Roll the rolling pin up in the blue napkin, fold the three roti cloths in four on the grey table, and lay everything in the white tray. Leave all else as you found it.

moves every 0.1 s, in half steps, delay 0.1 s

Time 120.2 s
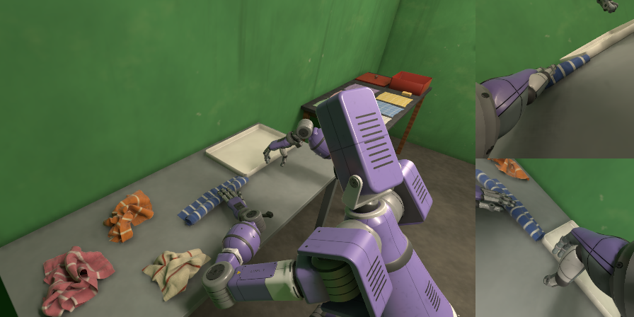C534 R553690525500600500407500536054t515512624i521581625m504581625r488581622e639673494 L508722475485587547551548428030t556396575i527357597m504347602r483354596e499685365

L500504500
L500506500r499502502
L500508502
L500508502m501500500r499503503
L500500500500500500500
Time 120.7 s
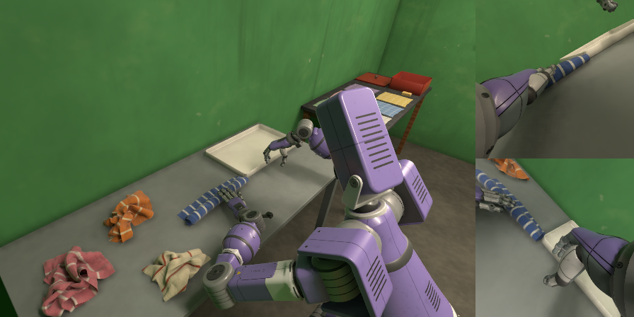C534 R553690525500600500407500536054t515512624i521581625m504581625r488581622e639673494 L508723475485587547551548428030t556396575i527357597m504347602r482353595e500686365

Lr500504505
Lr500504505
hold
Lr500504505
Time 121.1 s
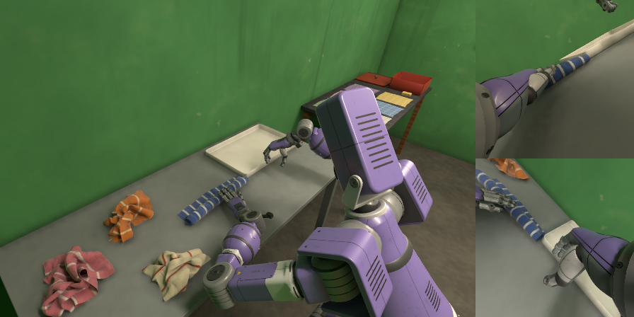C534 R553690525500600500407500536054t515512624i521581625m504581625r488581622e639673494 L508723475484587548551548429030t556396575i527357597m505347602r482354596e500686365

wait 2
L498502502
L496502504
L492504508
L488504512r500504504
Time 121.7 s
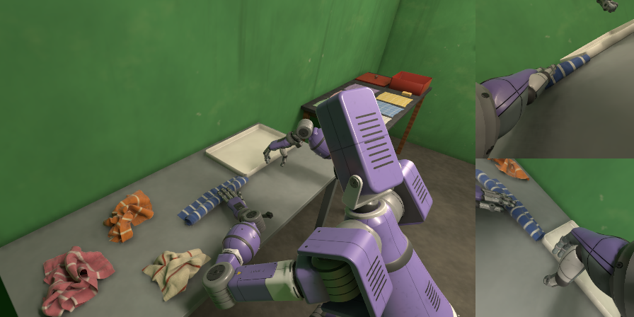C534 R553690525500600500407500536054t515512624i521581625m504581625r488581622e639673494 L508723476484586548551548429030t556396575i527357597m505347602r482355597e500686365

L485504513
L483504513
L483504513
L483502515
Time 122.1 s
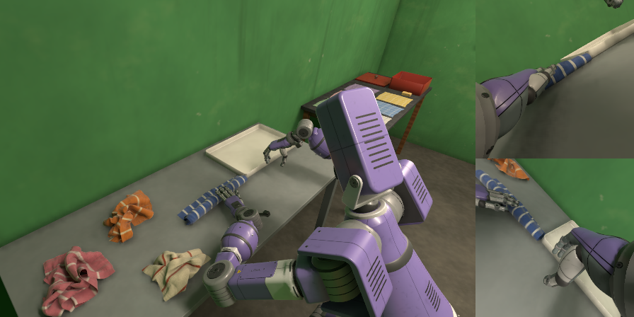C534 R553690525500600500407500536054t515512624i521581625m504581625r488581622e639673494 L505723478484586548551549429030t556396575i527357597m505347602r482355598e500685366

L483502515
L483504515500500498500r501503503
L485504513
L485502513r501502502
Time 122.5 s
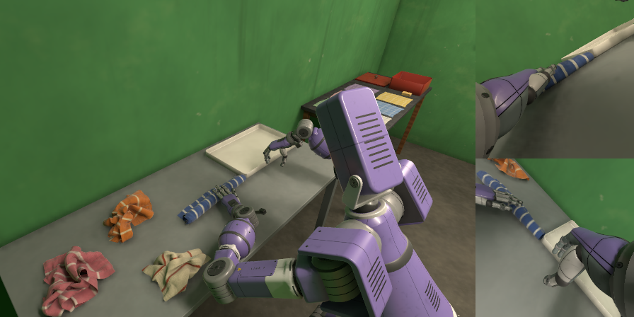C534 R553690525500600500407500536054t515512624i521581625m504581625r488581622e639673494 L501723481485587548551548429030t556396575i527357597m505347602r482357599e500685368

L483502515r501501501
L483502515
L483502515r500500501
L483502515r500499500
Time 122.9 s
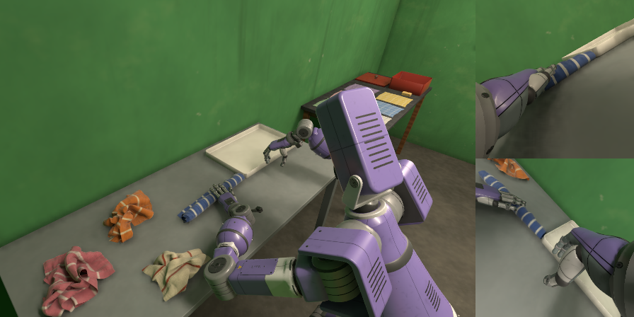C534 R553690525500600500407500536054t515512624i521581625m504581625r488581622e639673494 L498724484485587547551548429030t556396575i527357597m505347602r483357599e500684370

L483502513
L483504513r500500499
L485504513
L483504515
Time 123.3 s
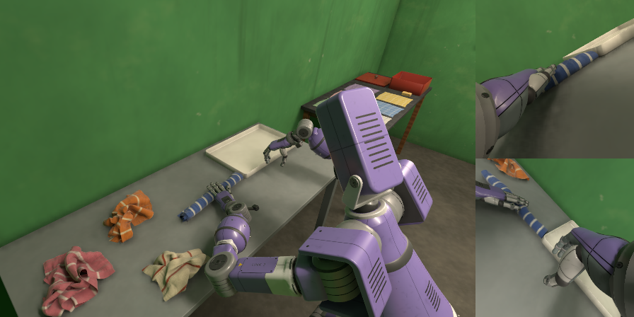C534 R553690525500600500407500536054t515512624i521581625m504581625r488581622e639673494 L495724486485587548551548429030t556396575i527357597m505347602r483356598e501684372

L483502515
L483502513r500499499
L483502513
L483504513
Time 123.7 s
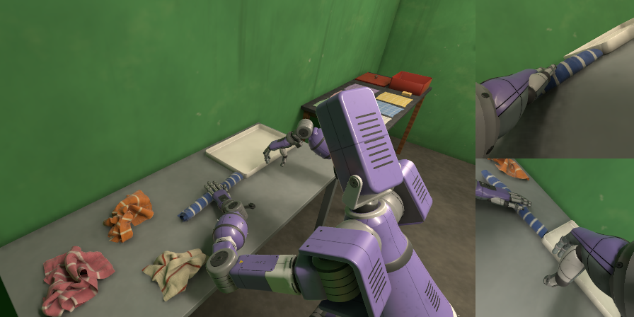C534 R553690525500600500407500536054t515512624i521581625m504581625r488581622e639673494 L491725489485587547551548428030t556396575i527357597m505347602r483356598e501683375

L483504515500500498500
L483506513
L483506513
L485506513
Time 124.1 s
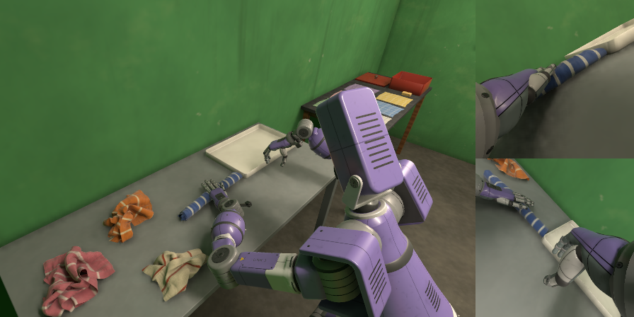C534 R553690525500600500407500536054t515512624i521581625m504581625r488581622e639673494 L488725492486587548551548429029t556396573i527357597m505347602r483355597e502682378

L483506513
L483506513t499501502
L483506513
L483508513t499501503
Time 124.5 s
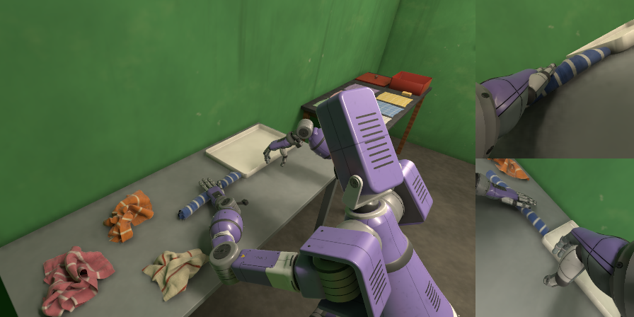C534 R553690525500600500407500536054t515512624i521581625m504581625r488581622e639673494 L485725495486586548551548429029t556395573i527357597m505347602r483355597e503681380

L483508513
L488508512t499501503
L490510508t498501503
L494510504t500502503
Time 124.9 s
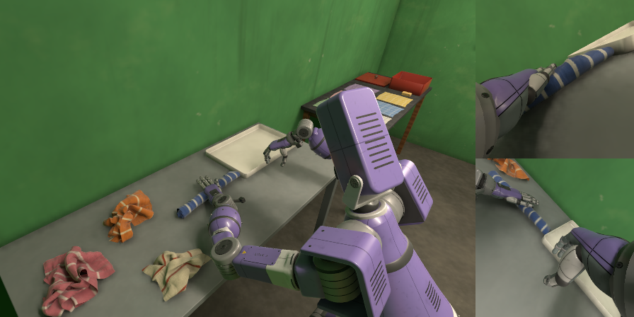C534 R553690525500600500407500536054t515512624i521581625m504581625r488581622e639673494 L482724498486586549551548429029t556396573i527357597m505347602r483355597e504680383

Lt499502504
L498510500
hold
hold
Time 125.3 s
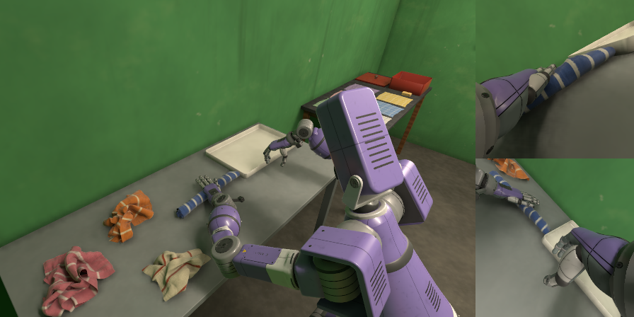C534 R553690525500600500407500536054t515512624i521581625m504581625r488581622e639673494 L481724498486586549551548429029t556396574i527357597m505347602r483355597e504680384

hold
L498510498t500502502
L500506498
L500498498
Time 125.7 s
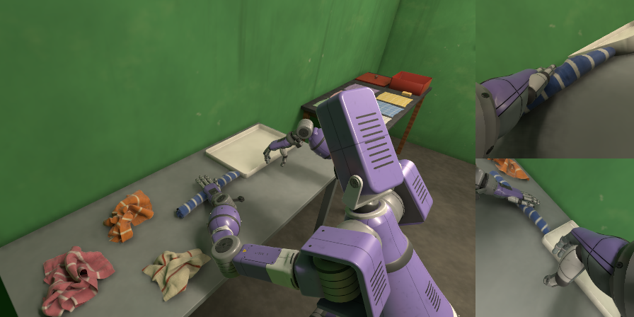C534 R553690525500600500407500536054t515512624i521581625m504581625r488581622e639673494 L481724498486586548551548429030t555396575i527357597m505347602r483355597e504680384

L500490500t501501502
L502480500498500502500
L502472498498498502500t500499500
L502470496498498502500t499499498
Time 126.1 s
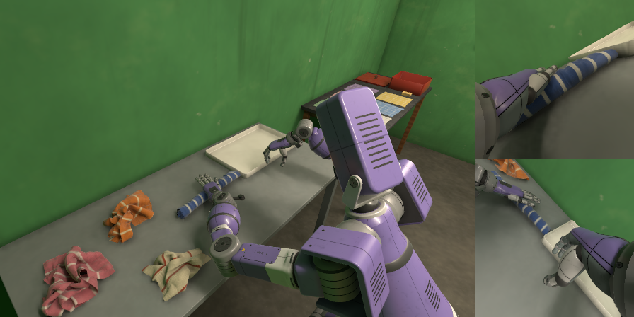C534 R553690525500600500407500536054t515512624i521581625m504581625r488581622e639673494 L481721498486587548551548429031t556398577i527357597m505347602r483355597e503678384

L500468494496498502500t500499498
L495466482496498502500t500499498
L489464466494498500500
L484462449492496498500e466466459
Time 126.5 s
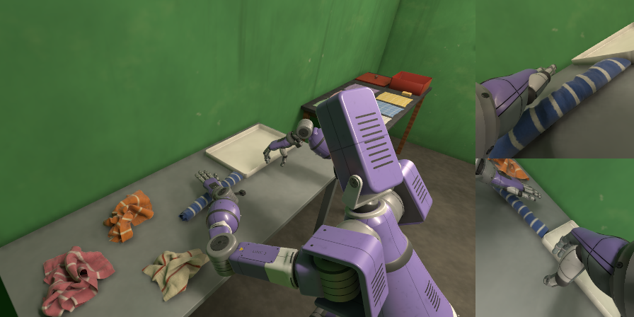C534 R553690525500600500407500536054t515512624i521581625m504581625r488581622e639673494 L481715495484588545552546428030t556396575i527357597m505347602r483355597e500675382

L478458439490494498500e464460451
L473460429490494498500e464460443
L471462421488494498500e466460437
L465460413488492498500e469458429
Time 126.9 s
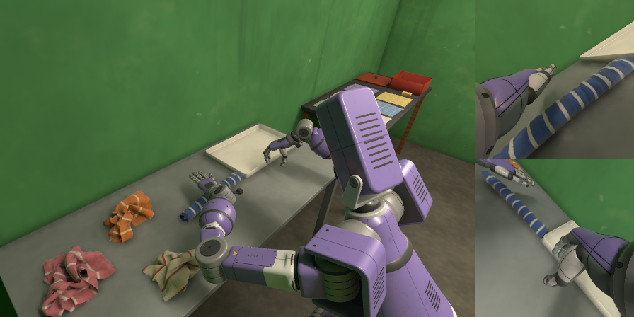C534 R553690525500600500407500536054t515512624i521581625m504581625r488581622e639673494 L477708484484590540555542428030t555396574i527357597m505347602r483355597e493668372

L467460413488492496500
L465460415488494496500
L467464417486494495500
L467466421488494496500
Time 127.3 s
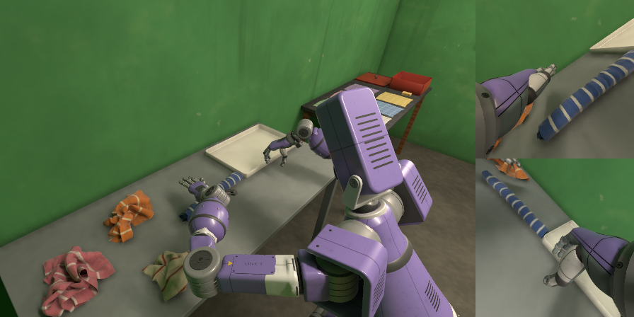C534 R553690525500600500407500536054t515512624i521581625m504581625r488581622e639673494 L470698464484594531560534428030t555396574i527357597m505347602r483355597e488660357

L469468423488494494500
L469468425488494494500e496464444
L469468425488494496500e500466444
L467470423488492496500e502468446
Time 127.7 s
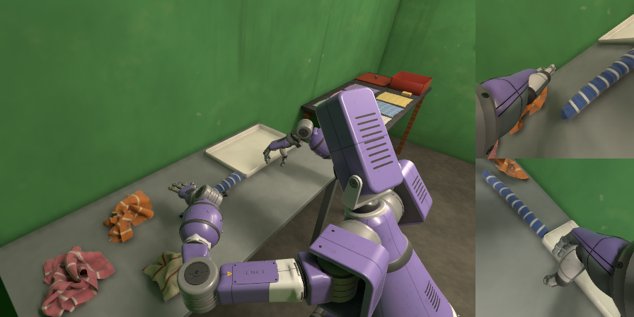C534 R553690525500600500407500536054t515512624i521581625m504581625r488581622e639673494 L463692447486597522564526428030t555396574i527357597m505347602r483355597e487654344

L467472423488492494500
L465474419488492492500
L463470420488494494500
L463474418488494494500
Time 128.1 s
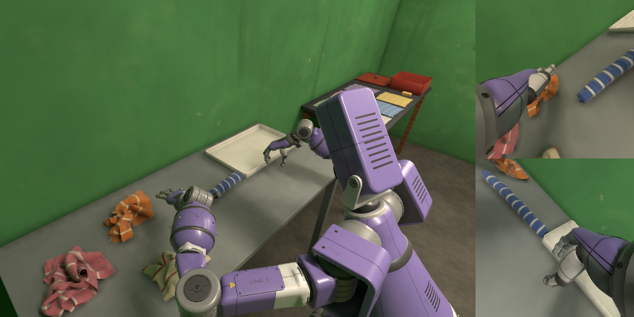C534 R553690525500600500407500536054t515512624i521581625m504581625r488581622e639673494 L457686431490598514569517430030t555396574i527357597m505347602r483355597e488648333

L463474418488494492500
L461476416488492492500
L461476418488492492500
L463478420488492494500e513484465
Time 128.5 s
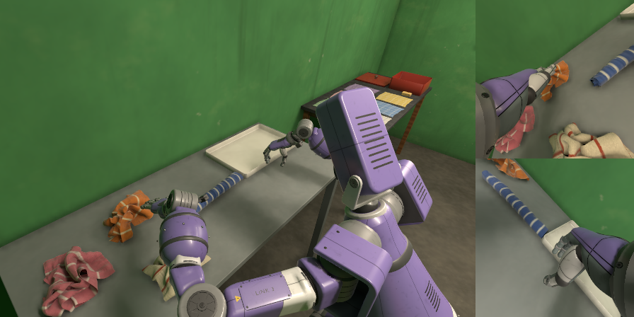C534 R553690525500600500407500536054t515512624i521581625m504581625r488581622e639673494 L450681413495600506573508432030t555396574i527357597m505347602r483355597e491645323

L467482429488494494500e511486472
L476488447492496496500e509488478
L483492465494498496500e504496490
L493494486
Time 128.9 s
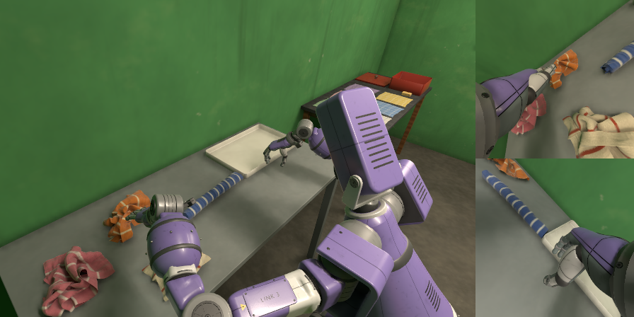C534 R553690525500600500407500536054t515512624i521581625m504581625r488581622e639673494 L444678400499600500576501435030t555396574i527357597m505347602r483355597e493643317

hold
L500500500
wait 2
Lt511508504i499505505m500502502r500500501
Lt523533520i498513513m499513511r501506506
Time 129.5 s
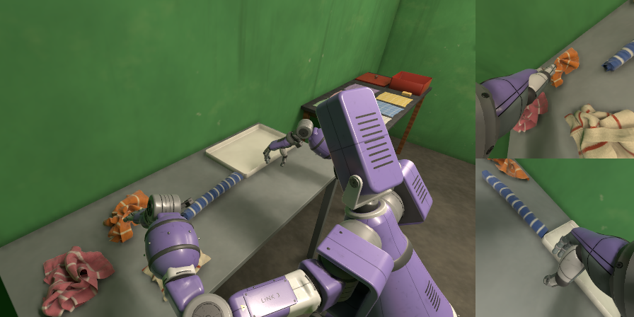C534 R553690525500600500407500536054t515512624i521581625m504581625r488581622e639673494 L443677399500600498576499435030t556396574i527357597m505347602r483355597e493643316

Lt514562538i496527522m499526518r502517515
Lt480585545i496528520m499536518r504524518
Lt442586530i497519512m500533512r504528516
Lt449556513i498514506
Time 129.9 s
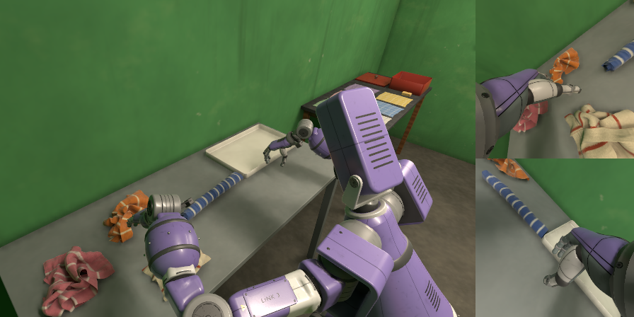C534 R553690525500600500407500536054t515512624i521581625m504581625r488581622e639673494 L443677399500600498576499435071t563468619i522385620m504379622r486375614e493643316

Lt466529499i499507503m500509502r501514505
Lt488511497m500503501
Lt493505499
hold
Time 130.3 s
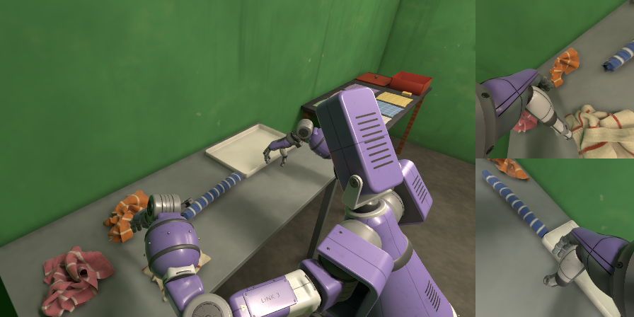C534 R553690525500600500407500536054t515512624i521581625m504581625r488581622e639673494 L443677399500600498576499435096t518511623i521393624m504393625r487393621e493643316

hold
hold
L506506502502496502500t500498501i500502501m500502500r500502500
L516512505504492504500t500495501i500506501m500503500r500504500
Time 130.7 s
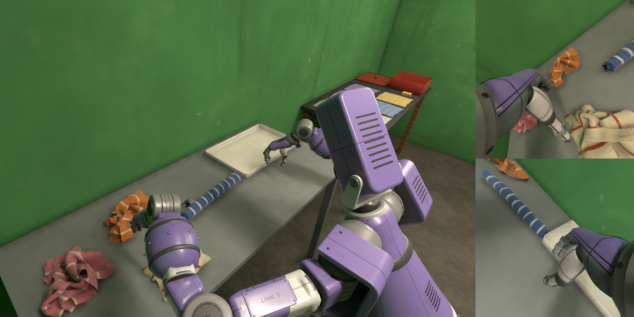C534 R553690525500600500407500536054t515512624i521581625m504581625r488581622e639673494 L444677399500600499576499435096t515512623i521394624m504394625r487393621e493643316

L528522507506486508500t500495501i500505501m500505500r500506500
L538528509508480510500t500494501i500504500m500507500r500506500
L546536512510478512500t500494500i500499499m500505500r500506500
L549540514510476512500t500495500i500500499m500506500r500506500
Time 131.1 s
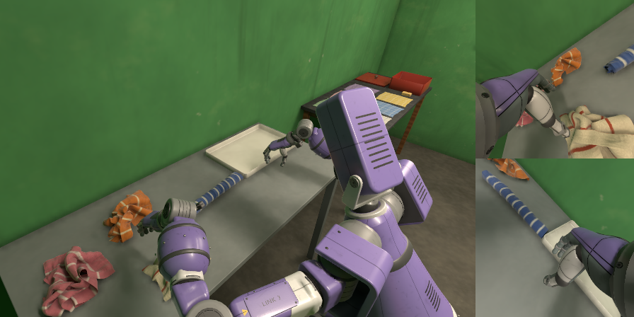C534 R553690525500600500407500536054t515512624i521581625m504581625r488581622e639673494 L449682401493600503583507444088t515505624i521404627m504400625r487400621e495644314

L551540514509476514500t500496500i500503498m500505500r500506500
L549536514509478514500t500495500m500507500r500506500
L545536514508478512500t500495500i500502498r500506500
L543534514508480510500t500493500i500506499m500507500r500506500
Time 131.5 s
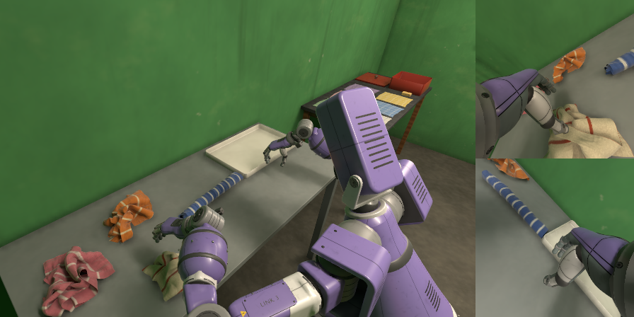C534 R553690525500600500407500536054t515512624i521581625m504581625r488581622e639673494 L459690404482598507589519459076t515499624i521408626m504407625r488408621e495647313

L540532512506482510500i500504500r500506500
L540532512506482510500t500493500i500506500m500507500r500506500e487514534
L536530511506482510500t500496500i500505500m500505500r500505500
L536528511504484510500t500496500i500507500m500505500r500505500
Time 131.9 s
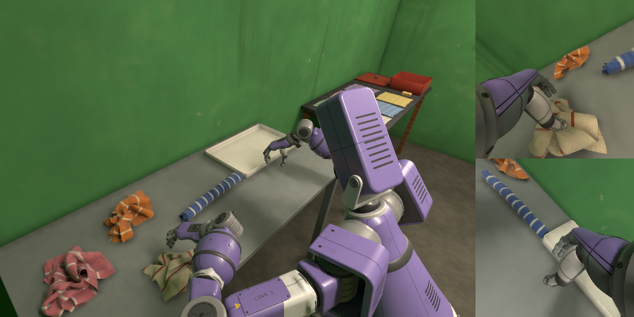C534 R553690525500600500407500536054t515512624i521581625m504581625r488581622e639673494 L467696406474596509592528473063t515492624i521414626m504415625r488416621e493651319

L534528509504484510500t500496500m500505500r500505500
L532526509502486510500t500496500i500505500m500505500r500505500
L532526509502486510500t500496500i500505500m500505500r500504500
L530524509500486508500t500496500i500505500m500505500r500504500
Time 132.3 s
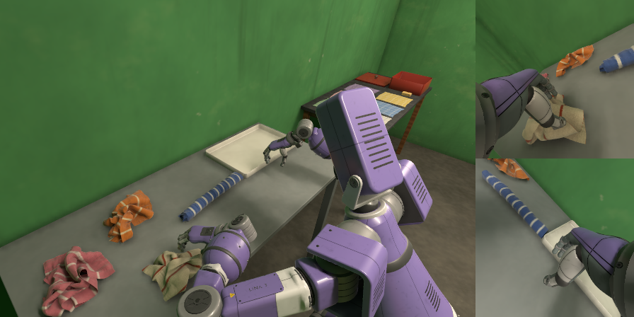C534 R553690525500600500407500536054t515512624i521581625m504581625r488581622e638673494 L474702408466594507592535483052t515487624i521421626m504421625r488422621e490656328

L526522509500488506500t500496500
L520518509500490506500t500496500i500502500m500503500
L514512505500494504500t500498500i500502500m500501500
L510508502500496504500t500490498i500507499m500504499
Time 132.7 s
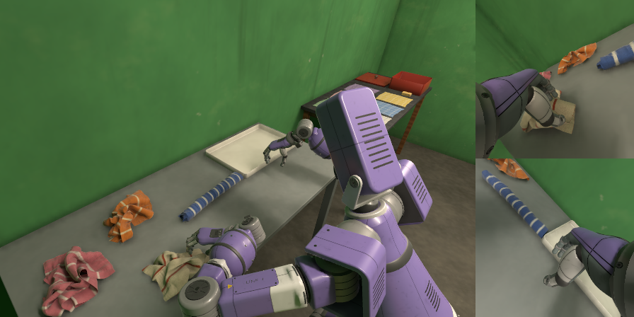C534 R553690525500600500407500536054t515512624i521581625m504581625r488581622e638673494 L478706410461592505591540491043t515483624i521425626m504425625r488425621e489661336

Lt500498500i500502500m500501500
Li500499500m500499500
hold
Lm500499500
Lt500501500
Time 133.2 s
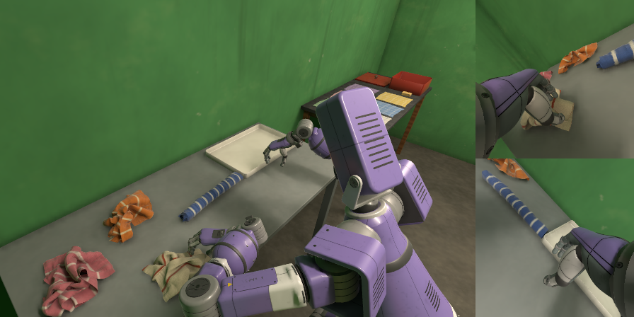C534 R553690525500600500407500536054t515512624i521581625m504581625r488581622e639673494 L479706410459591504591541492039t515480624i521427625m504426625r488425621e489663339

L500502500
L500506498
L500510498
L498512496
L498512496
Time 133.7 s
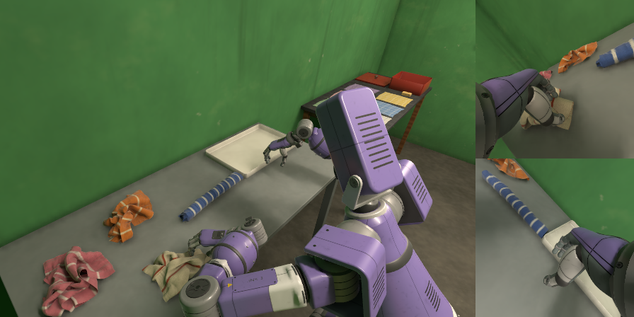C534 R553690525500600500407500536054t515512624i521581625m504581625r488581622e639673494 L479708410459591504591541492040t515481624i521426625m504426625r488425621e489663338

L500512496
L500510496
L500508498
hold
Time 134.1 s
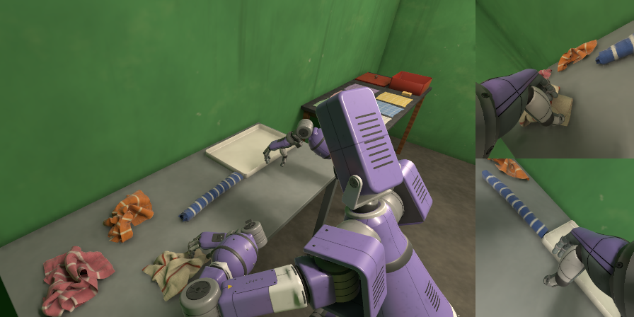C534 R553690525500600500407500536054t515512624i521581625m504581625r488581622e639673494 L479710409459591504591541492040t515481624i521426625m504426625r488425621e490664338

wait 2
L500502500
L500504500
L500506498
L500506498
